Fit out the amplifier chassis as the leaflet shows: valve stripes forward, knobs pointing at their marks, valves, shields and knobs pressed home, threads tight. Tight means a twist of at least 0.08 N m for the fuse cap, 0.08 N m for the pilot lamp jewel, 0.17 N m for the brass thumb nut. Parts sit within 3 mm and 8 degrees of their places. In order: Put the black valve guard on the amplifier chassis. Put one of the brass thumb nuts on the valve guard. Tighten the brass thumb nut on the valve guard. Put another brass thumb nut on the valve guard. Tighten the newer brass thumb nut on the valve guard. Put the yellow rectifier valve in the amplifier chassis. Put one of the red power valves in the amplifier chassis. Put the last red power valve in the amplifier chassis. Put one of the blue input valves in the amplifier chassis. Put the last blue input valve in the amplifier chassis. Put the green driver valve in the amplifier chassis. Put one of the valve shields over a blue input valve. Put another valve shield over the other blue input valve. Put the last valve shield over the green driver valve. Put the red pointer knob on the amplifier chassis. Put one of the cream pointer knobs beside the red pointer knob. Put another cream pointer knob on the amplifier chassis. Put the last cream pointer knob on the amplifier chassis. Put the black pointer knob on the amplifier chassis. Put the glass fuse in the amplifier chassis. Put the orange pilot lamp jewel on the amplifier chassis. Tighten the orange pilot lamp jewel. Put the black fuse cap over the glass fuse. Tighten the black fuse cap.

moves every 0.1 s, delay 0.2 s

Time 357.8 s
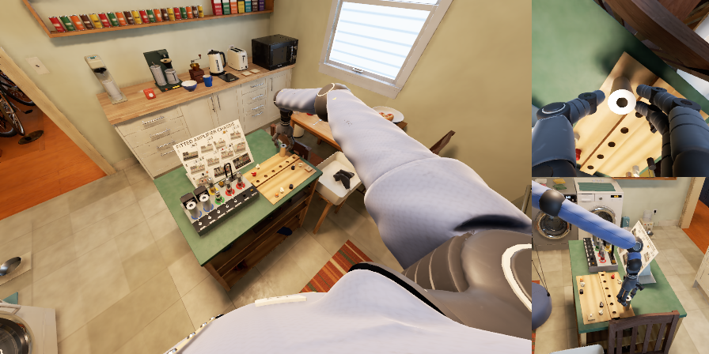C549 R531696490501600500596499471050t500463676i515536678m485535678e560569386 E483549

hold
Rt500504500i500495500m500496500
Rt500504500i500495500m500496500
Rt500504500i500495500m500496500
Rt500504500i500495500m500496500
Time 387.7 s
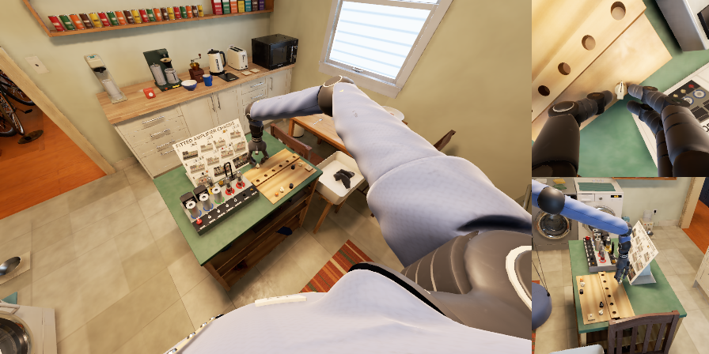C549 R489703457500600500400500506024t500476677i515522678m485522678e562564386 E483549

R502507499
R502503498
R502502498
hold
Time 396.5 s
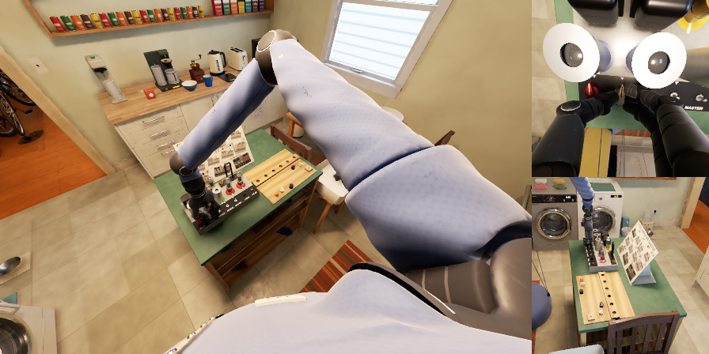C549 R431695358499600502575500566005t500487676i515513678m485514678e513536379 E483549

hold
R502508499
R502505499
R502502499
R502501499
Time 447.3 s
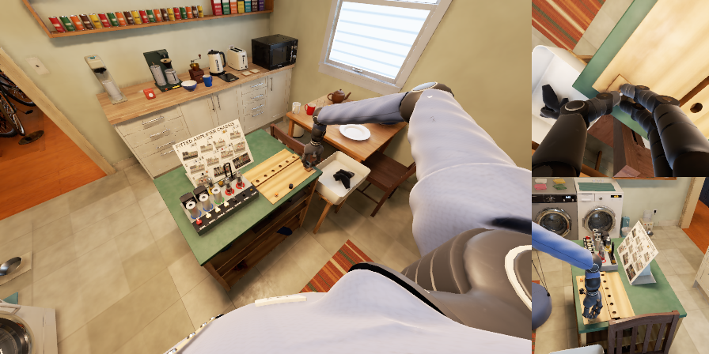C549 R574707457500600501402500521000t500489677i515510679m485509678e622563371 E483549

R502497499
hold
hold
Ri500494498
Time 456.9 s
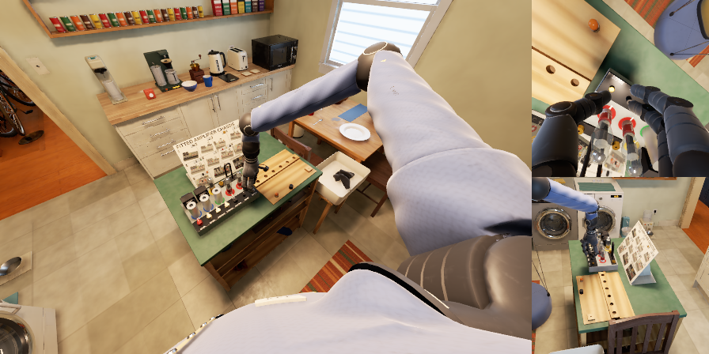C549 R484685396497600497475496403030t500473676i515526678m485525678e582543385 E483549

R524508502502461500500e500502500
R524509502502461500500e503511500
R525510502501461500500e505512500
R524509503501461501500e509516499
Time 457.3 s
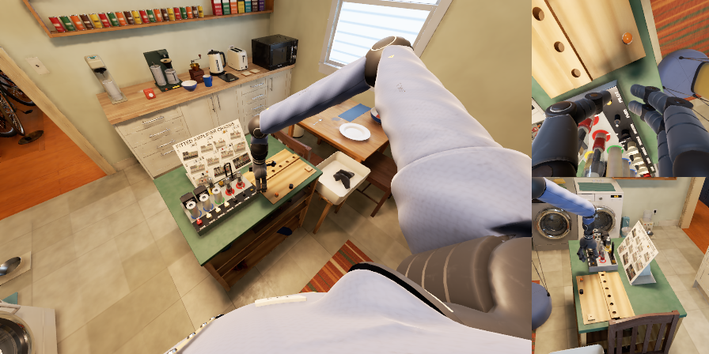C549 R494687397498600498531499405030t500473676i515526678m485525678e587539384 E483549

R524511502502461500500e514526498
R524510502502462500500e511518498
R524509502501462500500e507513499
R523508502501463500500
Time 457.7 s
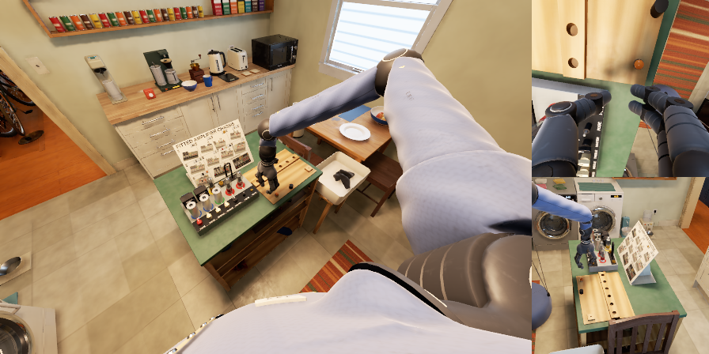C549 R504692399499600499578500437030t500473676i515526678m485525678e596546382 E483549

R521508502501465500500e501506500
R519509501501469500500e500508500
R516506502501475500500e504514500
R513504501501480500500e501513500
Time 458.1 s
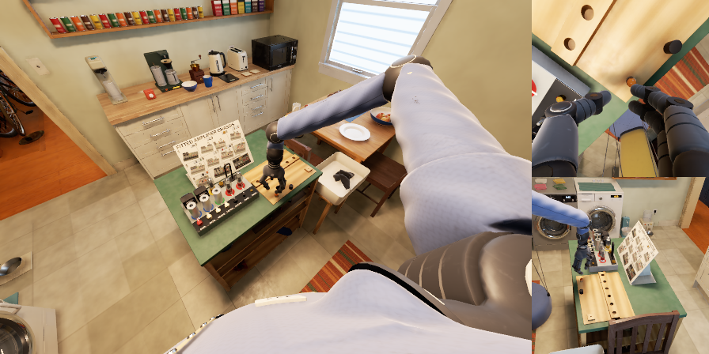C549 R512696400500600499599500485030t500473676i515526678m485525678e603549380 E483549

R510504500501486500500e496509502
R507503500501491500500
R504502500500495500500
hold
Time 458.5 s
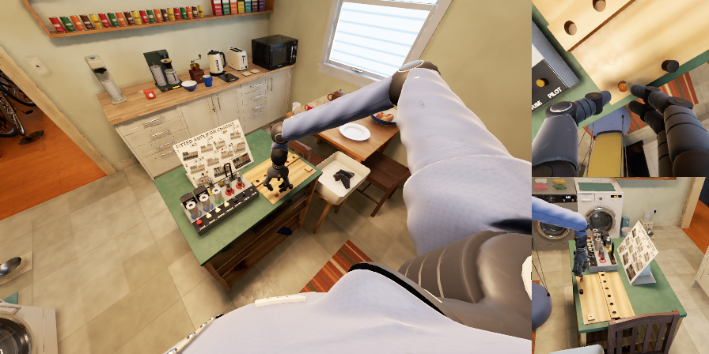C549 R517697401500600501599500511030t500473676i515526678m485525678e608552378 E483549

hold
hold
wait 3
R502505499
R502511499
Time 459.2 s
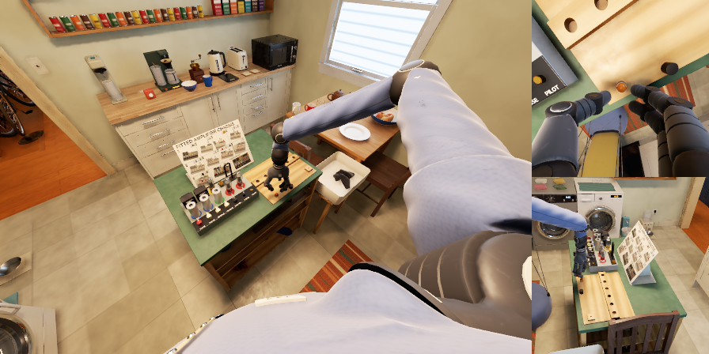C549 R517697401500600500599500514030t500473676i515526678m485525678e609552378 E483549

R502519499
R501524499
R501524499
R502519499
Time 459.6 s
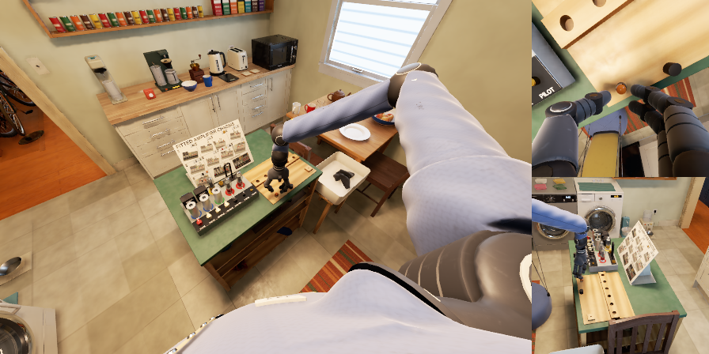C549 R517701401500600500599500513030t500473676i515526678m485525678e608554378 E483549

R502513498
R501508499
hold
hold
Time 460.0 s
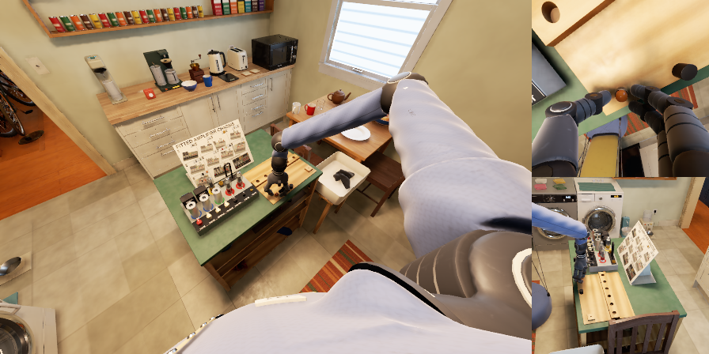C549 R517709400500600500599500514030t500473676i515526678m485525678e606559379 E483549

R502501499
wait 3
Rt500504500i500495500m500496500
hold
Rt500504500i500495500m500496500
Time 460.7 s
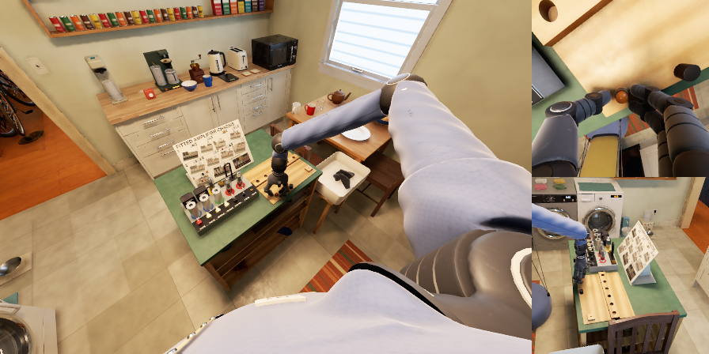C549 R517710401500600500599500514030t500473676i515526678m485525678e606560379 E483549

Rt500504500i500495500m500496500
Rt500504500i500495500m500496500
Rt500504500i500495500m500496500
Rt500504500i500495500m500496500
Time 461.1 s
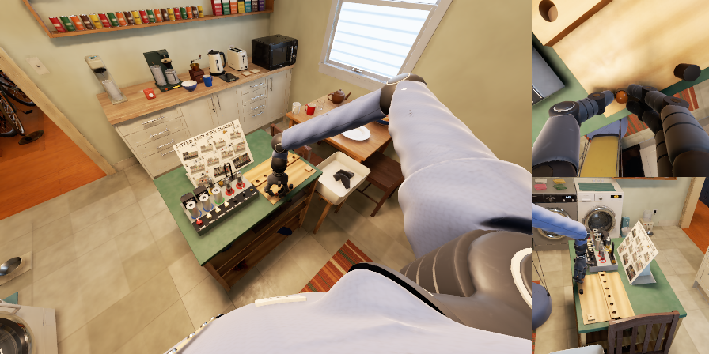C549 R517710401500600500599500514020t500478676i515520678m485521678e606560379 E483549

Rt500499500i500500499m500496500
Ri500500499m500496500
Rt500501500i500498500m500501500
Rt500508498i500494499m500498499
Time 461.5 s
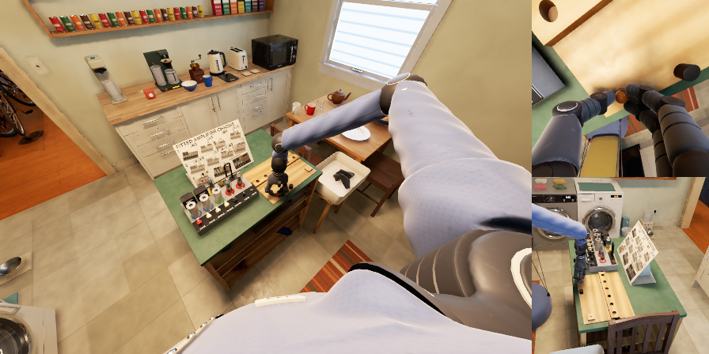C549 R517710401500600500599500513014t500480677i515517679m485516678e606560379 E483549

Rt500512496i500491498m500495498
R501497499t500509497i500493497
R501491499t500509497i500491497m500494498
R495481500501495500500t500508497i500490496
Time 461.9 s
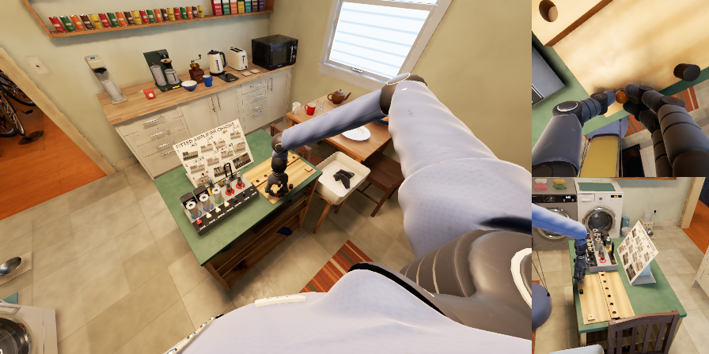C549 R517710401500600500599500513011t500482676i515516678m485515678e606560379 E483549

R485472500500486500500t500509497m500494498
R472468499500475500500t500510496i500489496
R462473498500466500500m500493498e451475515
R456478498500461500500t500512495i500488495m500492497
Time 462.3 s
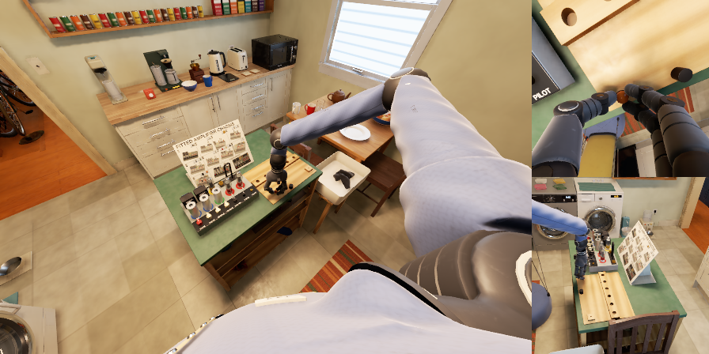C549 R514703401500600501597500522009t500483676i515516678m485514677e605555379 E483549

R455482499499460499500t500513494i500487495m500491496
R460486499499463499500
R465488499500468500500t500513495m500492497
R472493498500473501500
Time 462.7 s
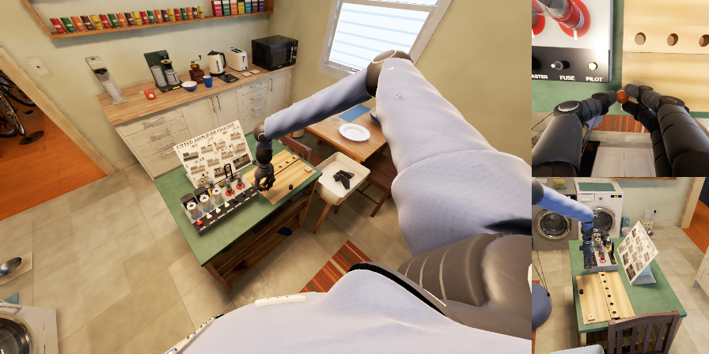C549 R497694400500600501572500569008t500483676i515515678m485513677e588546384 E483549

R479499499500479500500
R486504499500486500500
R493508499500493500500
R500508499t500511496i500489496m500493498
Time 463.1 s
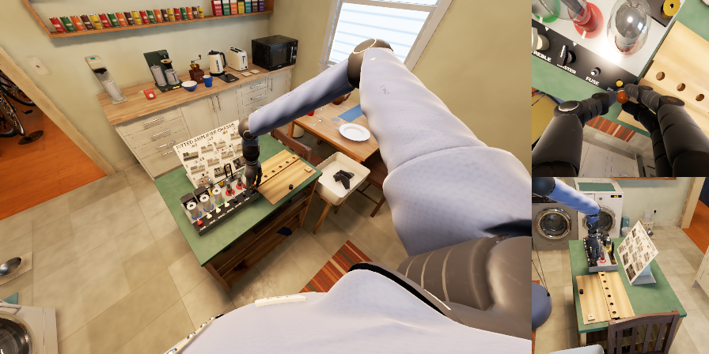C549 R484690400501600500539499592008t500484676i515515678m485513677e575541386 E483549

R502504499500500501500t500508497i500490497m500495499
Rm500495498
R501500499i500490496
hold
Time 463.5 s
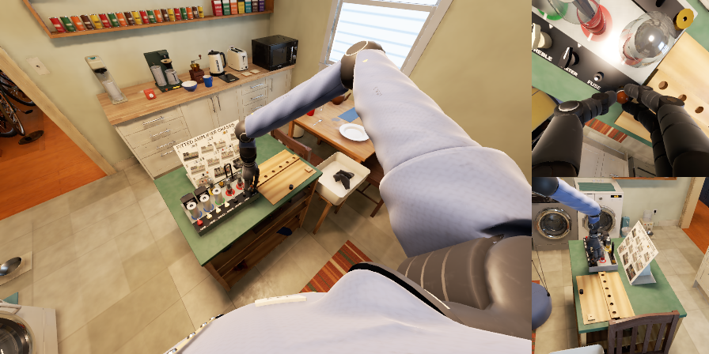C549 R482693400501600500533500594008t500483676i515515678m485513678e572543386 E483549

hold
hold
hold
hold
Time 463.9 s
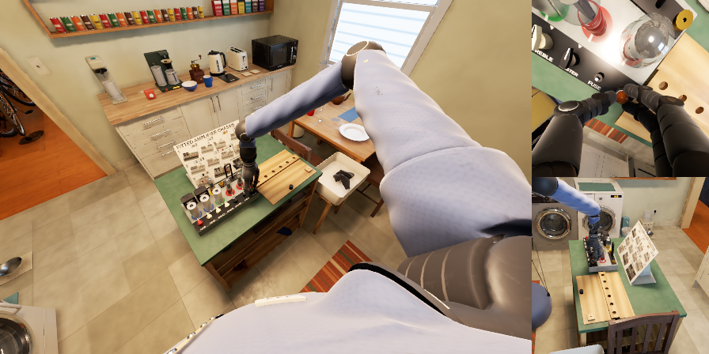C549 R482693400500600500533500594009t500483676i515515678m485513677e572543386 E483549

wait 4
R502501499
R502503499
R502505499
R502505499
R502504499501500500500
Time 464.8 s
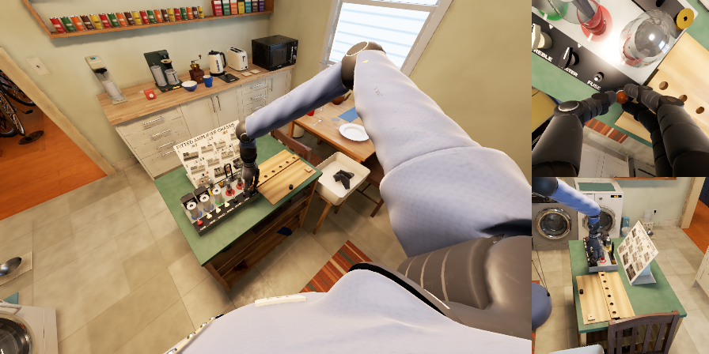C549 R482694400500600500534500594009t500483676i515515678m485513677e572543386 E483549

R502504499
R502505499
R502506500
R501506500
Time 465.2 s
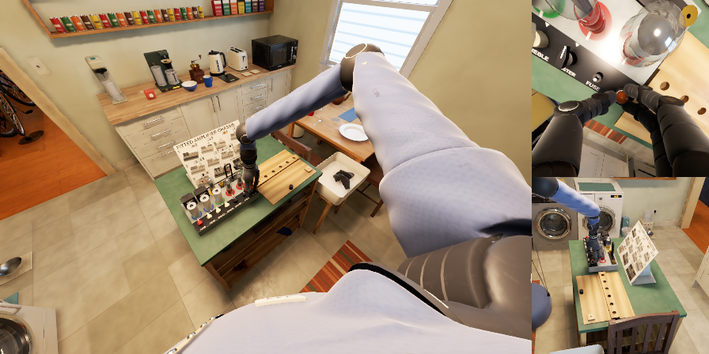C549 R482695400500600501534499594009t500483676i515515678m485513677e572544386 E483549

R501506499
R501500499t500511496i500489496
Rm500494498
hold
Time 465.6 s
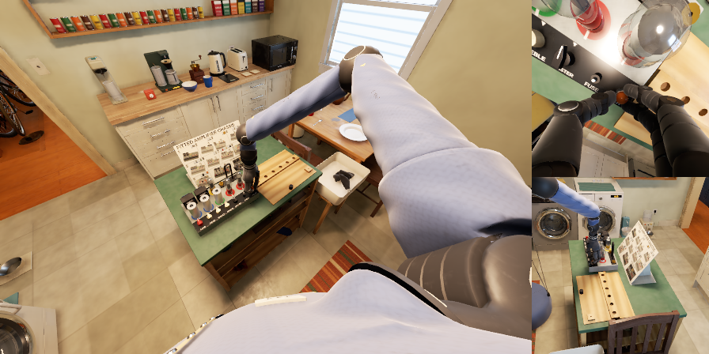C549 R482697400500600501534499594008t500483676i515514677m485513677e572545387 E483549

hold
hold
hold
R502499499t500509497i500490496m500496499
R502497499
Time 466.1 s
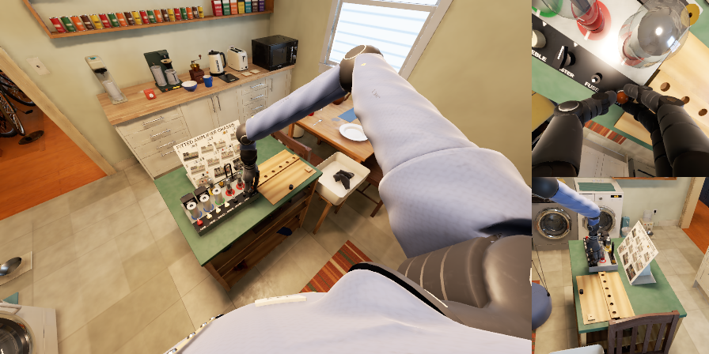C549 R482696400500600501534499594008t500483676i515514678m485513677e572545386 E483549

R501497499
Rm500495498
hold
hold
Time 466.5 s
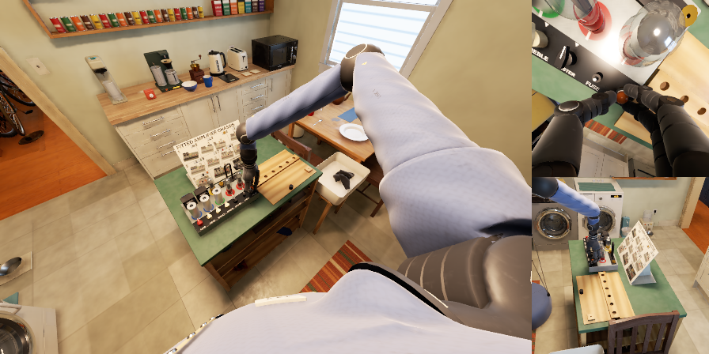C549 R482695400500600501534499594008t500483676i515514678m485514678e572544386 E483549

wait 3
R501502499
R501503500
hold
hold
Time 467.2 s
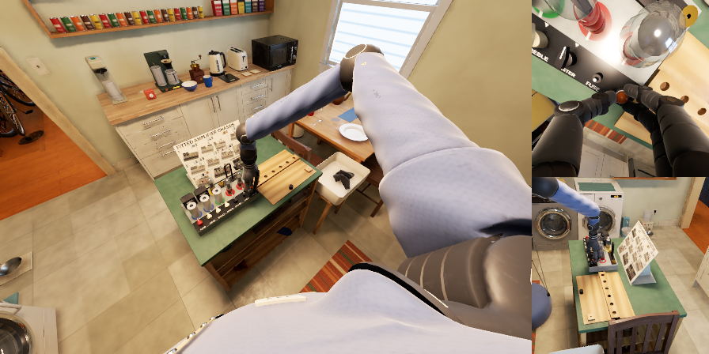C549 R482695400500600501534499594008t500483677i515514678m485513678e572544386 E483549

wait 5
R501501499
R501503498
R501504498
R502505499
R502506499t500510496
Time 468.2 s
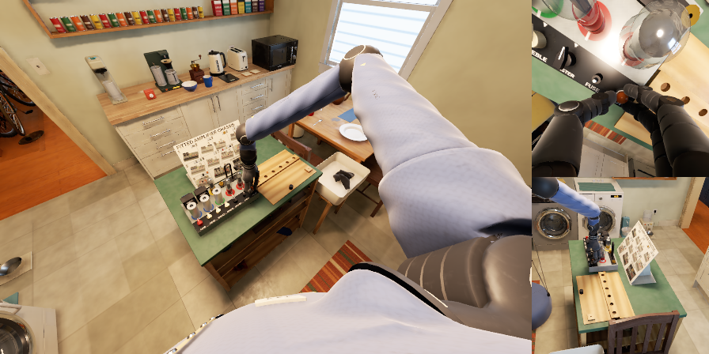C549 R482696400500600501534499594008t500483677i515514678m485513677e572545386 E483549

R502507499t500511495i500489495m500494498
R502506499t500513495i500488495m500493498
R501500499t500513494i500487495m500493497
Ri500488495
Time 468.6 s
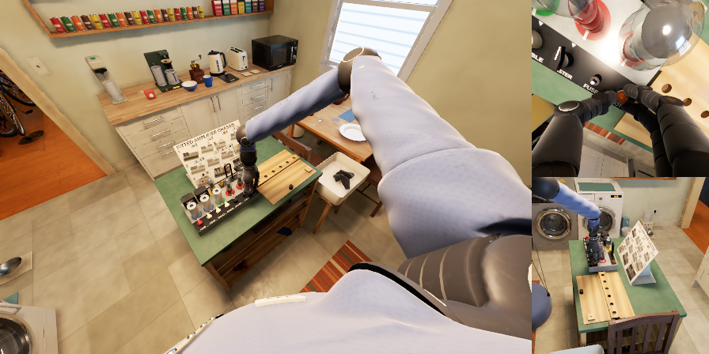C549 R482698400500600501534499594008t500483676i515514677m485513677e571546386 E483549

R502500499
R502500499
hold
hold
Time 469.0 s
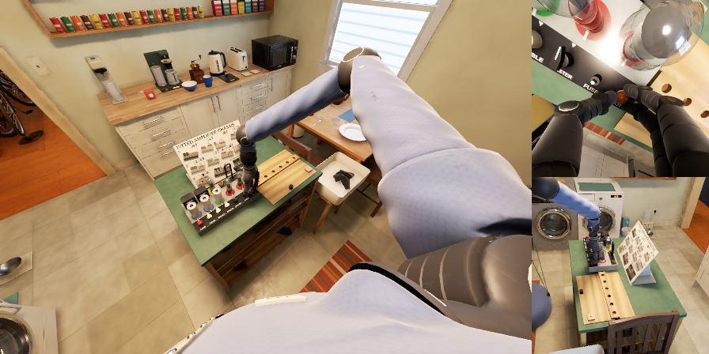C549 R482698400500600501534499594008t500483676i515514677m485513677e571546386 E483549

R502500499500504500500t500512495m500494498
R501500499500522500500t500509497i500490497m500496499
R500500500500540500500t500512495i500489496m500494498
R500500500500550501500t500513494i500488495m500493497
R501501500500552501500
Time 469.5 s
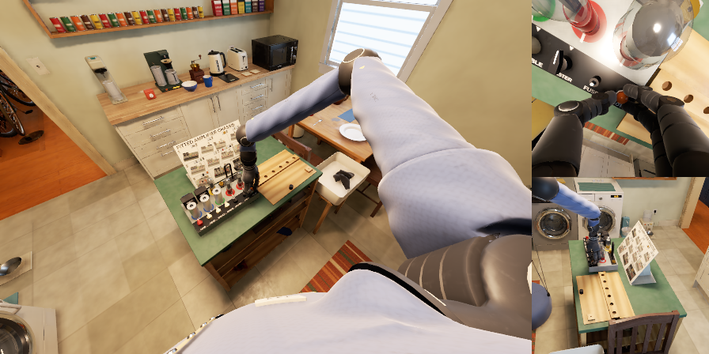C549 R482698400500600501539499592008t500483676i515514677m485513677e572548386 E483549

R501501500500552500500
R500500501500551500500e494520500
R501501500500537500500
R501500500500517500500
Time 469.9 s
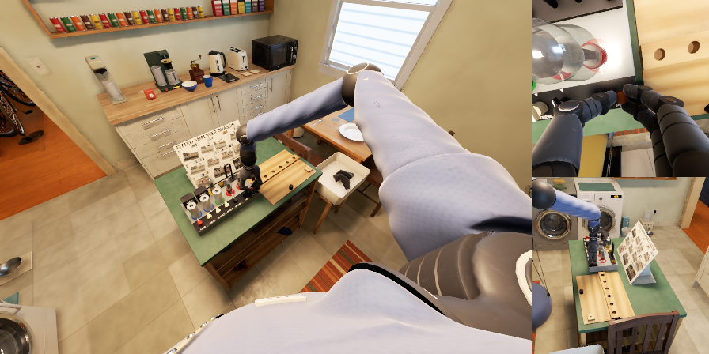C549 R481698400500600501593500536008t500483676i515513677m485513677e577557386 E483549

Rt500512495
Rt500509497i500491497m500496499
hold
Rt500504498i500496498m500498499
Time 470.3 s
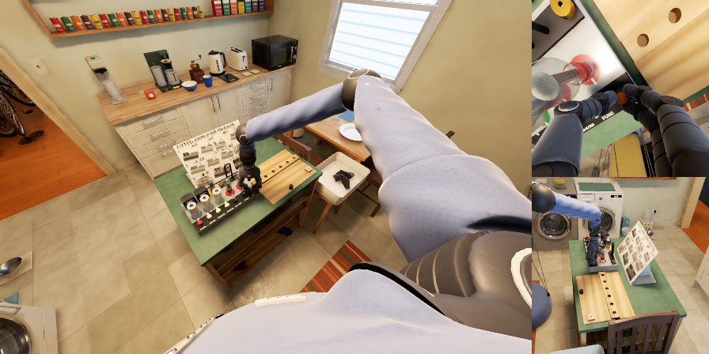C549 R481698401501600501600499503008t500483676i515513677m485513677e578559386 E483549

R501501499500499501500t500500499i500500499m500500499
Rt500498500i500501500m500501500
R501500499500498500500t500497500i500502500m500503500
R501500499500484500500t500496500i500503500m500504500
R502500498500464500500t500494500i500508500m500508500
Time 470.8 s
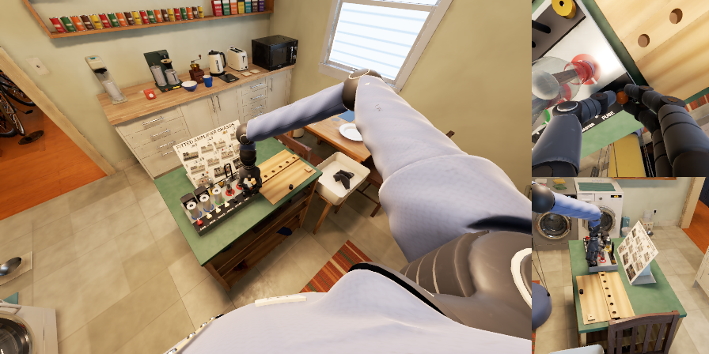C549 R481698401500600501600500504011t500481676i515515677m485515677e578559386 E483549

R503500498500452500500i500508500m500509500
R502500499500449500500e476484503
R503501498500448500500i500502500m500502500
R502500499500447500500
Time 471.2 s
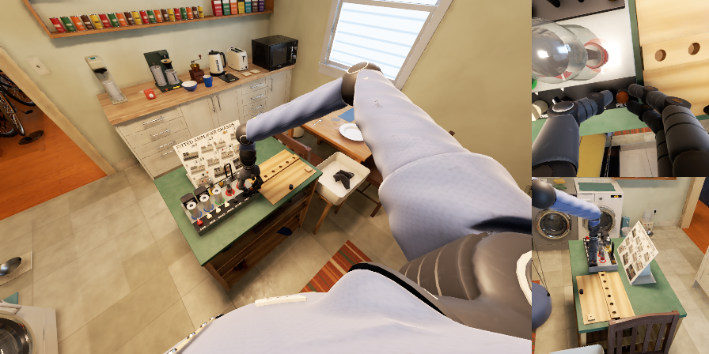C549 R481698400500600501584499554025t500475676i515523677m485523677e576555386 E483549

R503501498500459500500
R502499499500480500500i500499501m500499501
hold
hold
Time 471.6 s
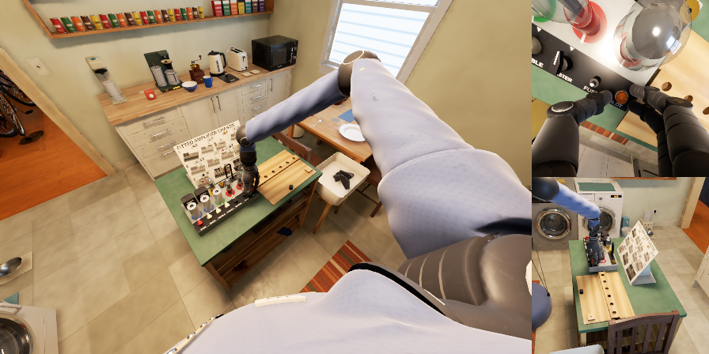C549 R482698400500600501535499594027t500475676i515524678m485524677e572548386 E483549

hold
Rt500504501i500494500m500494500
hold
Rt500505500i500494500m500494500
Rt500506500i500494500m500494500
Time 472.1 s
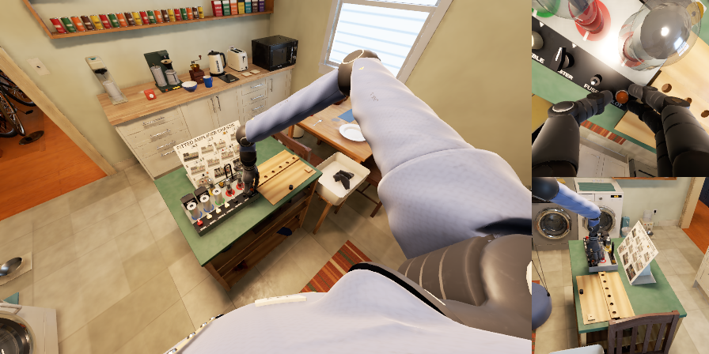C549 R482698400500600501534499594022t500477677i515521679m485521678e572548386 E483549

Rt500506500i500494500m500494500
Rt500506500i500494500m500499500
Rt500501499i500493499m500500499
Rt500503499i500497499m500497499
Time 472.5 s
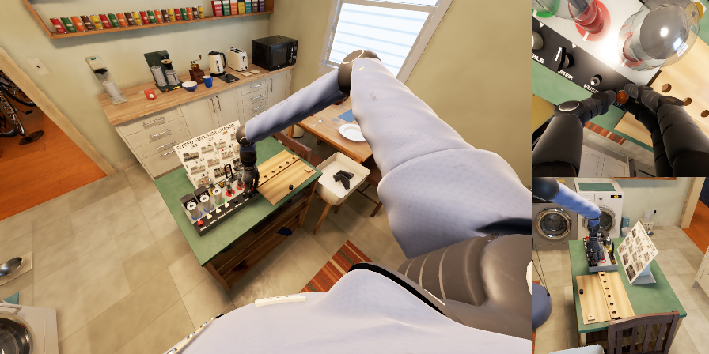C549 R482698400500600501534499594011t500482678i515515679m485516679e572548386 E483549

Rt500508497i500494497m500492498
Rt500513495i500491496m500489497
R501501499500511500500t500513495i500490496
R501501500500531500500m500490496
R501501500500546501500t500513495i500490496m500489496
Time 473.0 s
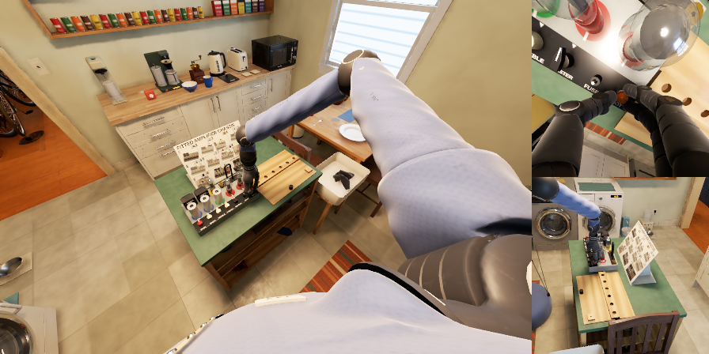C549 R482698400500600501536499593008t500483677i515514679m485515679e572548386 E483549

R501501500501551501500t500515494i500489495m500488495e499522500
R501501500501552500500t500516493i500487495m500487495
R500501500500552500500i500488495m500488495
R501501500500546501500
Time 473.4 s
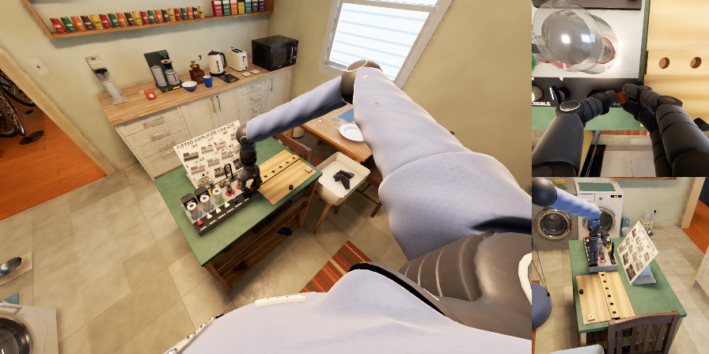C549 R481698400500600502585499553008t500484677i515513678m485514678e575553386 E483549

R501501500500527501500
hold
hold
Rt500514494i500489496m500489496
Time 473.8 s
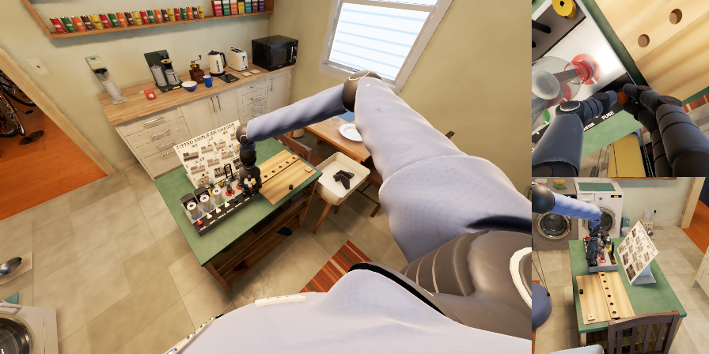C549 R481698401500600501600500503007t500484677i515513678m485514678e579560385 E483549

R501500499500499500500t500506497i500495498m500495498
R501500499500498500500t500499500i500501500m500501500
R501501499500495500500t500498500i500502500m500502500
R502501499500479500500t500497500i500503500m500503500e484495502
R502501498500460500500t500497500i500503500m500504500
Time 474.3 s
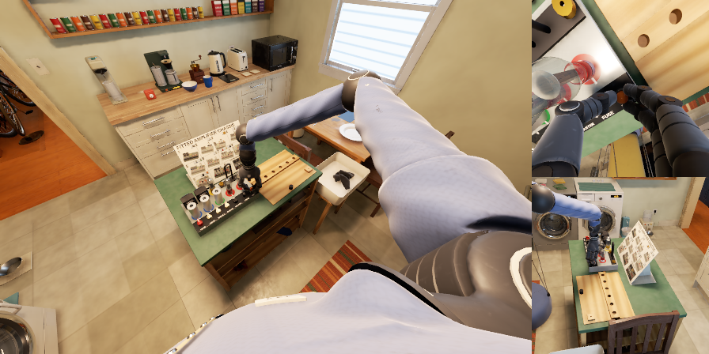C549 R481698401500600501600500505009t500483677i515514679m485515678e578560385 E483549

R502501498501450500500t500492500i500509500m500509500
R502501499500449500500t500494500i500509500m500506500e479485504
R503500499500448500500
R502499499500449500500i500502500
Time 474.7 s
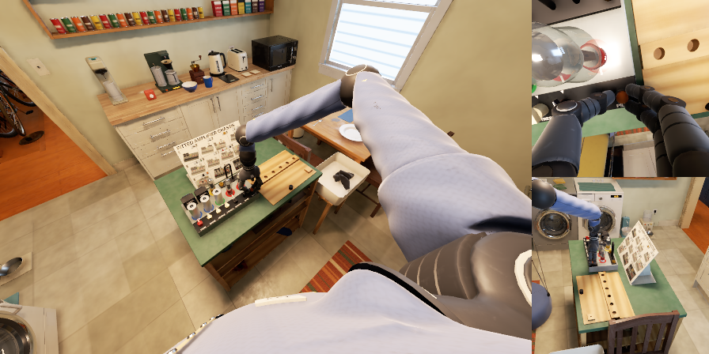C549 R481699400500600501586499550019t500478677i515519679m485520678e576556386 E483549

R502499499500465500500
R502501499500485500500
R502501499i500499500
hold
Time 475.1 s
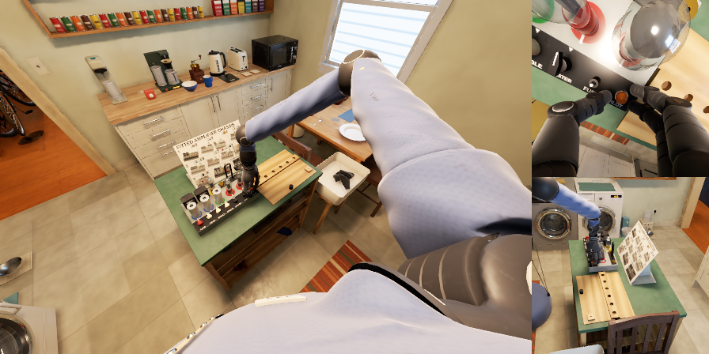C549 R481698400500600502537498593028t500474677i515525679m485524678e572547386 E483549

Rt500504500i500496500m500497500
Rt500506500i500494500m500494500
Rt500506500i500494500
Rt500506500i500494500m500494500
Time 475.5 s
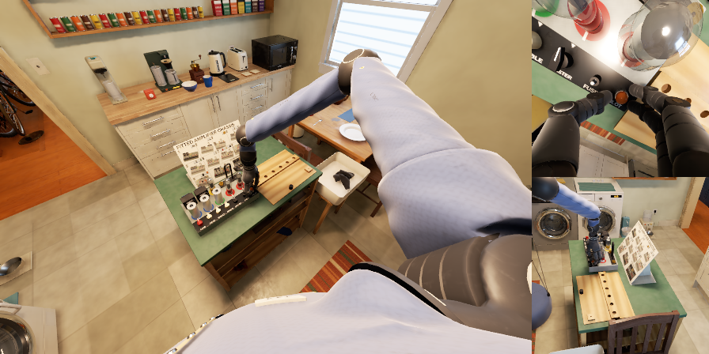C549 R482698400500600502534498594024t500476677i515523679m485522678e572547386 E483549

Rt500506500i500494500m500494500
Rt500501500i500493500m500494500
Rt500503499i500497499m500498499
Rt500509496i500494497m500494497
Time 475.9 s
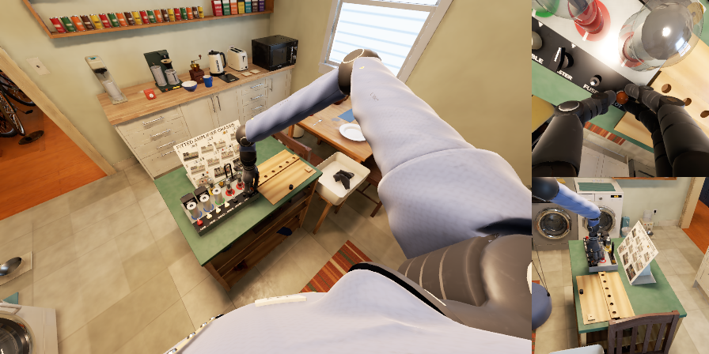C549 R482698400500600502534498594012t500482678i515516679m485516679e572547386 E483549

Rt500515494i500491496m500491496
Rt500517493i500489495m500489496
R502500499500501500500i500489495m500490496
R501500500500517500500i500488495m500490496
R501501500500537501500i500489496
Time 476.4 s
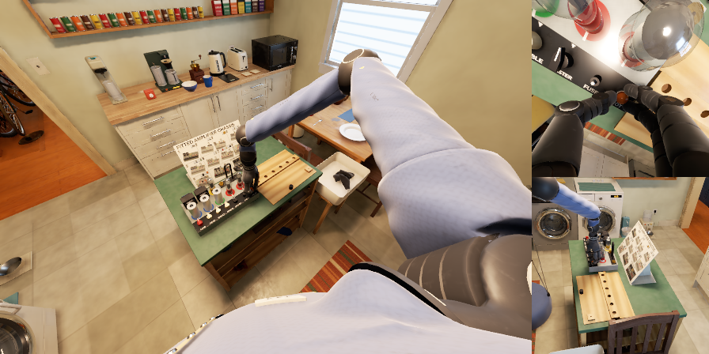C549 R482698400500600502534498594009t500484677i515515678m485514678e572547386 E483549

R501500500500549501500e497521501
R501500500500551501500
R500501501500552500500
R501500501500552500500
